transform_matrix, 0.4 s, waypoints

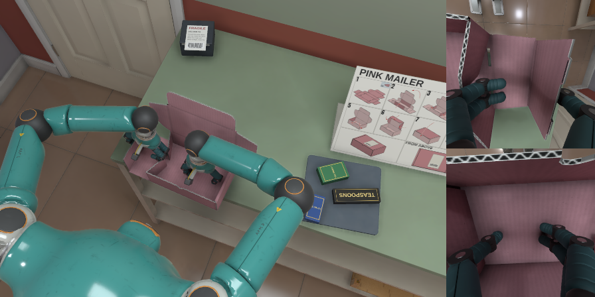R 445 -42 19, 0 1 -100, 7 100 1, 60, tips 0 -38 145, 12 39 146, -12 38 146. L 458 157 43, 1 19 -98, 6 98 19, 58, tips 0 46 136, 12 -29 130, -12 -30 130. Base. Camera 10 -302 1232, 41 17 -90, 35 -94 -2
right matrix: -0.997 0.071 0.002 0.445 0.071 0.997 0.008 -0.042 -0.001 0.008 -1.000 0.019; gripper: 0.060; thumb: 0.000 -0.038 0.145; index: 0.012 0.039 0.146; middle: -0.012 0.038 0.146
left matrix: -0.998 0.061 0.014 0.458 0.062 0.980 0.190 0.157 -0.002 0.190 -0.982 0.043; gripper: 0.058; thumb: 0.000 0.046 0.136; index: 0.012 -0.029 0.130; middle: -0.012 -0.030 0.130
base: 0.000 0.000 0.000

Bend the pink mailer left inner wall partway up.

right matrix: -0.997 0.071 -0.009 0.444 0.071 0.997 -0.007 -0.045 0.008 -0.007 -1.000 0.007; gripper: 0.058; thumb: 0.000 -0.037 0.146; index: 0.012 0.037 0.147; middle: -0.012 0.037 0.147
left matrix: -0.998 0.062 -0.008 0.459 0.062 0.998 0.018 0.173 0.009 0.017 -1.000 0.048; gripper: 0.033; thumb: 0.000 0.030 0.132; index: 0.012 -0.025 0.130; middle: -0.012 -0.026 0.130
